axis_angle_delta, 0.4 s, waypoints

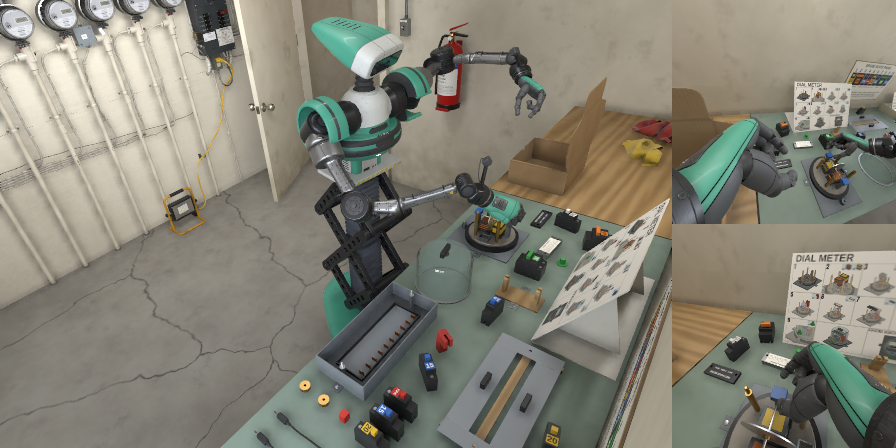R 565 108 121, -9 61 -79, 99 16 1, 16, tips 3 25 123, 15 68 126, 7 44 74, -10 41 66, -21 39 59. L 418 370 344, 12 -70 -70, -98 -18 1, 15, tips 15 -26 125, 15 -68 126, 6 -43 74, -10 -40 66, -21 -39 59. Base. Camera 1108 -992 912, -66 49 -57, 64 76 -9

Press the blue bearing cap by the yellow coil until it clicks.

right position: -0.6 0.0 -1.4; rotation: 0.90 -0.36 0.23 0.2; gripper: 1.6; thumb: 1.1 0.1 0.1; index: 0.0 -0.1 0.0; middle: 0.0 -0.1 -0.1; little: 0.0 0.0 0.0
left position: 0.0 0.0 0.1; rotation: 0.59 -0.80 0.10 0.4; gripper: 1.5; thumb: 0.0 0.0 0.0; index: 0.0 0.0 0.0; middle: 0.0 0.0 -0.1; ring: 0.0 0.0 0.0; little: 0.0 0.0 0.0
base: 0.0 0.1 0.0
